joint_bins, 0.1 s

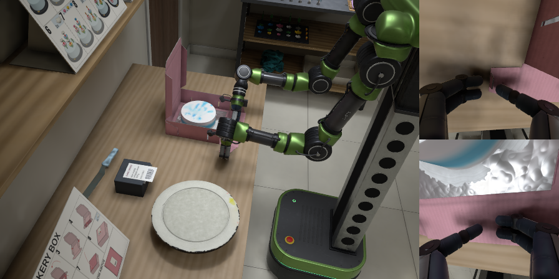R joints -8 12 83 51 -87 98, 532 -41 5, 0 20 -98, 2 -98 -20, 19, tips 0 -19 129, 12 18 131, -12 18 131. L joints 5 10 88 46 -98 94, 527 167 12, 0 -9 -100, 4 -100 9, 20, tips 0 19 130, 12 -18 131, -12 -18 130. Torso joints 638. Base. Camera 360 1401 1221, 14 -72 -68, -97 -24 5

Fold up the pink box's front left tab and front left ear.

128 128 128 128 128 128 51 128 128 128 128 128 128 128 128 128 128 128 127 128 129 127 40 128 128 128 128 128 128 128 128 128 128 128 128 128
